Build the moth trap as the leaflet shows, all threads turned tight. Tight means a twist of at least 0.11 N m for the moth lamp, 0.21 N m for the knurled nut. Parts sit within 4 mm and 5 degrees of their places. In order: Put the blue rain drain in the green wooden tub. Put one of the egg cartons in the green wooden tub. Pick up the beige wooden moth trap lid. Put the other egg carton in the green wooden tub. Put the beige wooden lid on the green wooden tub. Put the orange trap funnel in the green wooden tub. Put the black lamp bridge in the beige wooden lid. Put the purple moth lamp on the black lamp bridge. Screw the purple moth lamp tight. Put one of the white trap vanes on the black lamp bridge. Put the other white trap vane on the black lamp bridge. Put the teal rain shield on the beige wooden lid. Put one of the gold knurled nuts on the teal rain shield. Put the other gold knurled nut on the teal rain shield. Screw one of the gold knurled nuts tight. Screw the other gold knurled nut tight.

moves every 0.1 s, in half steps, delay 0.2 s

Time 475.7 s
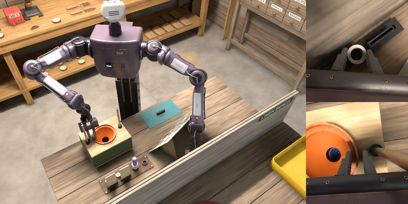C546 R405839495516594469412500452022e333733537 L558869455493585448401500513039e563748537

R495440503498500500508 L494468509
R483420512497498505500e486454517 L493442511
R465416525495494513500 L493418513
R450416529494492519500 L494398509
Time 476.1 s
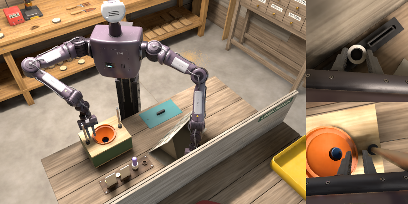C546 R404829495515594468412498452022e330727540 L557862456493585448401500513039e566744541

R437420531493490521500 L497390503
R424430519493490523500 L498388501
R413444504495488523500 L498388500
R406468482497486522500 L498388500
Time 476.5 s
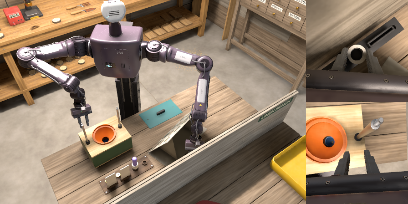C546 R393813501505593464417485447030e325720547 L557843457493585448401500513039e571736550

R404488463500486516500e478500550 L498388500
R411496449503482505500 L498388500
R421498441504478493500 L498388500
R433500437506476483500e486526532 L498388501
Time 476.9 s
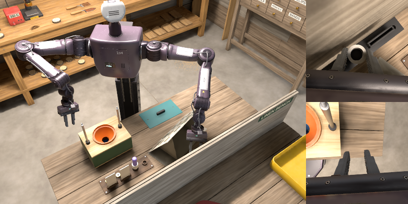C546 R371807494498593464427474437030e318719564 L557816457493585448401500514039e575732563

R444500433507474477500 L495388503
R449500435508474475500 L485390503
R451498435508474475500 L470396505500502500500
R458498443505476477500 L442410509500506500500
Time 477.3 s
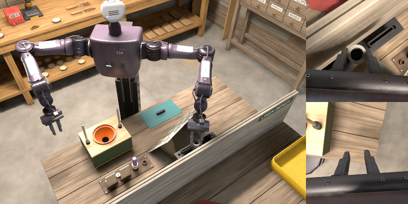C546 R359807481516594469436487425030e316723568 L556795457493585448401500513039e575731567

R464496453505480481500 L419428514500508500500
R477498476503490488500 L402454516500508500500
R493498494 L393476518500508502500
R499498504500500500500 L390490522500508502500
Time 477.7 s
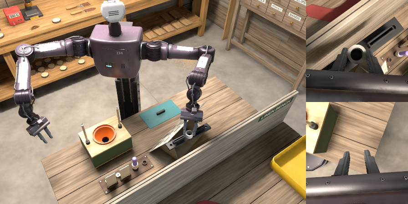C546 R351807469536591478448500415030e320722557 L540777459491585448402501518039e575729563

L390496522500510500500
Re506500493 L391498520500510500500e486482447
L391500520502510500500
L390496522500510502500
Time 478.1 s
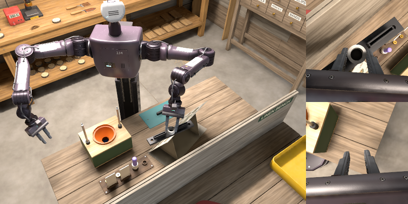C546 R351807469536591478448500415030e320722557 L516777464487585449403500525039e573727555

L391500526500510502500
L394498531500510500500
L397496538500510500500
L399496544500508500500e458472433
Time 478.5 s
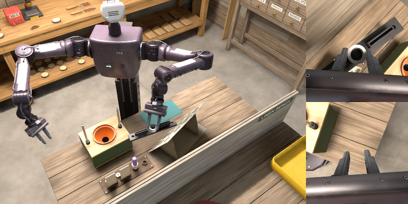C546 R351807469536591478448500415030e320722557 L495777468484585450405500531039e569724545

L400498549500508500500e448468430
L403498555500510500500e445456438
L406498560500510502500e437444446
L409498563500510500500e426438448
